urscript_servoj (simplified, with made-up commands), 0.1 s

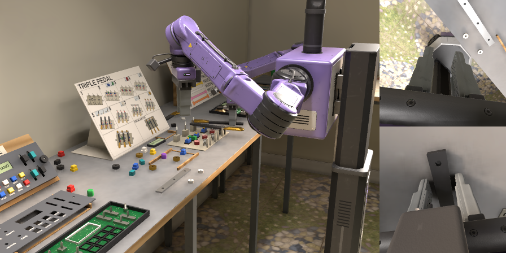R joints 99 72 66 117 59 90 4, 432 -307 12, -1 0 -100, -26 97 0, 36. L joints 102 103 111 123 2 -165 -43, 309 441 265, 0 0 -100, 61 -79 0, 27. Torso joints 689. Base. Camera -233 1546 597, 41 -86 -30, -90 -43 0
right: servoj([1.7249, 1.2632, 1.1525, 2.0477, 1.0265, 1.5659, 0.0627])
right: rq_move(158)
left: servoj([1.7813, 1.7915, 1.9325, 2.1477, 0.0397, -2.8798, -0.7451])
left: rq_move(181)
set_torso([0.689])
set_base([0.000, 0.000, 0.0000])

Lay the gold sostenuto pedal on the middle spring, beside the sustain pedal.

right: servoj([1.7261, 1.2641, 1.1529, 2.0491, 1.0263, 1.5673, 0.0621])
set_base([0.000, 0.000, 0.0002])
